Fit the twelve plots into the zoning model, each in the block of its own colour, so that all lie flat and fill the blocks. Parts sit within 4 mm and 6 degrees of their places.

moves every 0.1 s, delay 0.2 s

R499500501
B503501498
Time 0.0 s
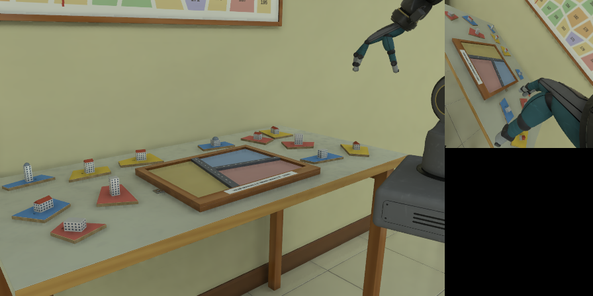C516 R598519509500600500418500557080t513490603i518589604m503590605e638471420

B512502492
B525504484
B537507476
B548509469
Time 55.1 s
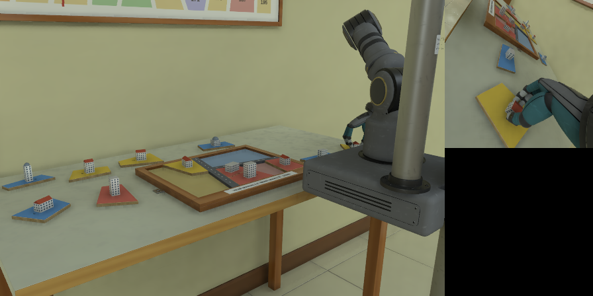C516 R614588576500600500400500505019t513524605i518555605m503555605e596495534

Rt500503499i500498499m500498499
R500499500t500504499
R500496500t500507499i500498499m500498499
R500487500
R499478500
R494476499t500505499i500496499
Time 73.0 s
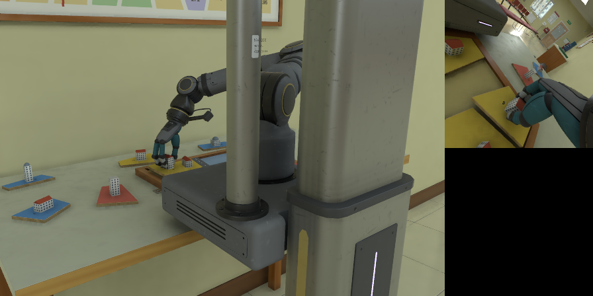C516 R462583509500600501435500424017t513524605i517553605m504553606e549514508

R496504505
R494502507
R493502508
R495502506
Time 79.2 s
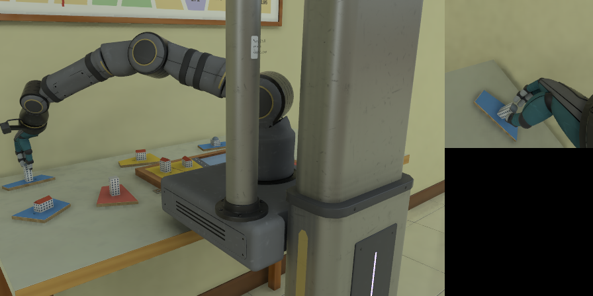C516 R369583502500600501430500571024t513521605i518558606m504558606e462510471

R501510501t500506500m500494500
Rt500506499i500493499m500494499
Rt500502499i500496499m500494499
Rt500504499i500496499m500499499
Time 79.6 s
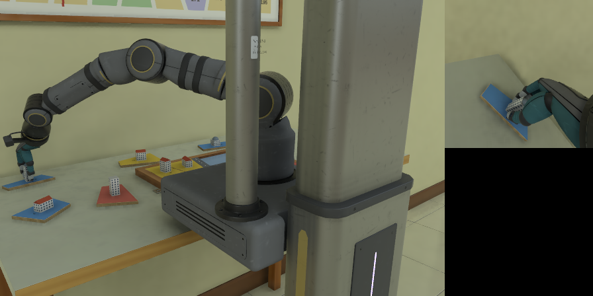C516 R369588502500600501430499571014t513526605i518552606m504552606e462512471

Rt500506498m500499499
R501499500
R500496500
R500486500t500505499i500496499
R501477501
R505474505500499500500
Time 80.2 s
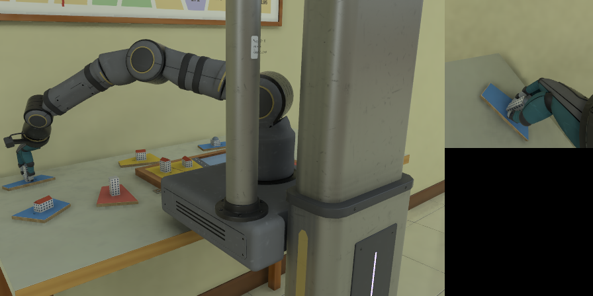C516 R369588501500600501430499571012t513527604i518551606m504551605e462512471

R510478510500497500500
R520485518499494500500
R530490527499492500500
R541492535499489499500
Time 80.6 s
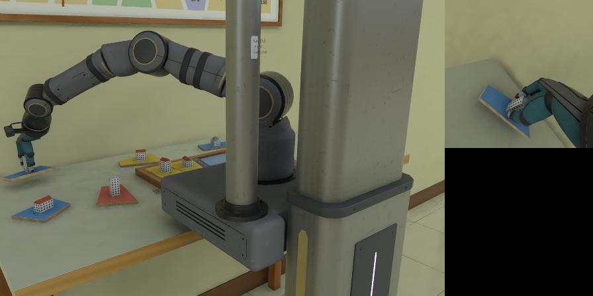C516 R371581503500600501428499570012t513526605i518551606m504551605e465505473

R549493541500486499500e538469534
R555493542500484500500e544472538
R558493542500484500500e550477540
R560493539499484500500
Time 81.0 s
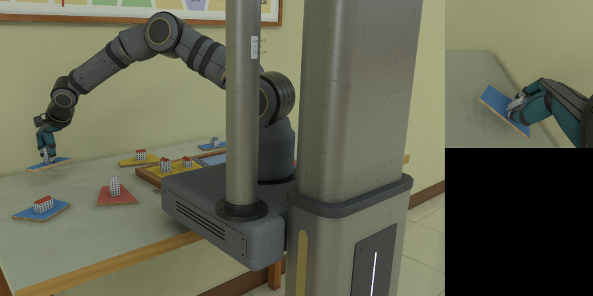C516 R385578515500600501420500559012t513526605i518551606m504551605e476494483

R562493537499483499500
R564493533499483500500
R565493531499483500500
R567493527500483500500
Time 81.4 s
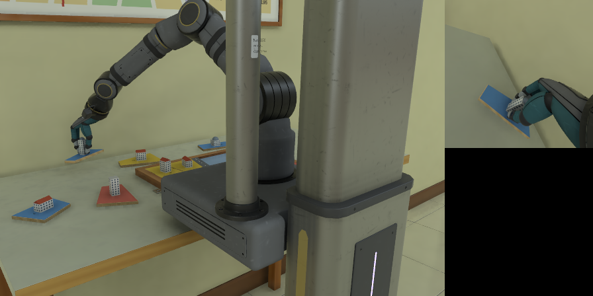C516 R405576528501600500410500543012t513526605i518551606m504551605e496490496

R568495524500482500500
R569495521499482500500
R569496518499482500500t502505499
R570496514499483500500e572526506
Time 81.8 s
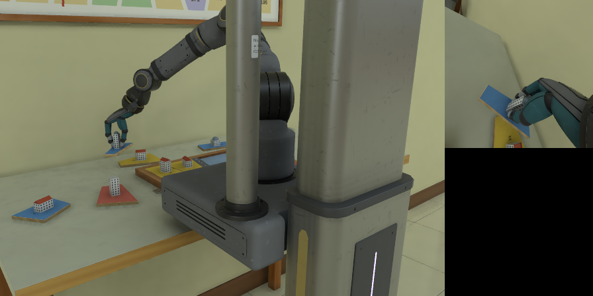C516 R427575537500600501403500524012t513526605i518551606m504551605e520493505

R571496510499483500500
R572497507499483500500
R572497504499483500500
R571499501499483500500
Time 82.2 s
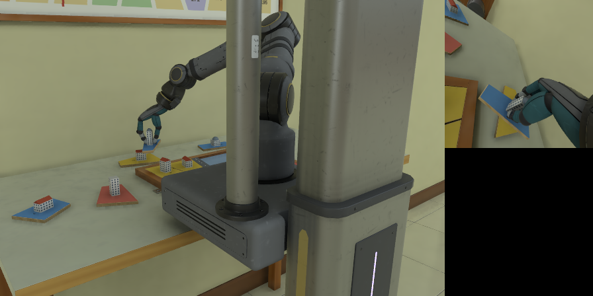C516 R451573541500600501400500504012t513526605i518551606m504551605e543500505

R569501497499484500500
R566508495499485500500
R560515493499486500500
R550518493499488499500
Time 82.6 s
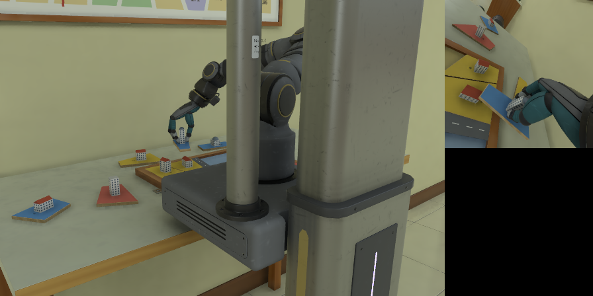C516 R475573541500600501401500485012t514526605i518551606m504551605e560506498

R539517494499491499500
R524515496499494499500
R512513498
R504509500
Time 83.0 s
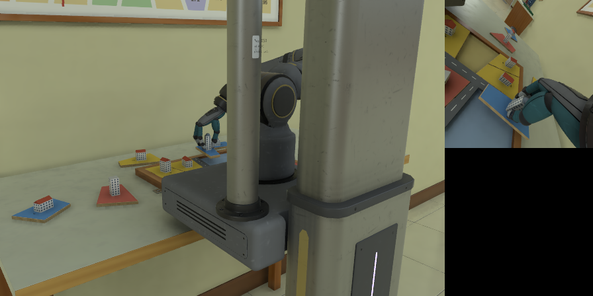C516 R491579539500600501404500472012t514526605i518551606m504551605e567511494

hold
hold
hold
hold
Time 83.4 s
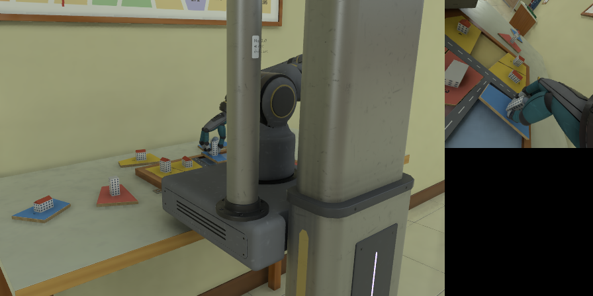C516 R493582538500600500404500471012t514526605i518551606m504551605e568512494

hold
R499500500
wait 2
R498501501500503500500
R498503502500505500500
R498506502
R499508501e501505501
